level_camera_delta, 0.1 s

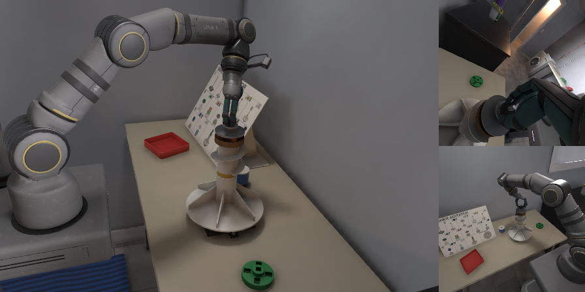R 48 349 805, 0 100 0, -22 0 -97, 26, tips 12 17 104, 18 56 105, 4 57 105. Base. Camera 657, 2 47 88, 100 -5 0

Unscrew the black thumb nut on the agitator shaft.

R499500500500512500482t501511498i500494498m500495498 B500500500
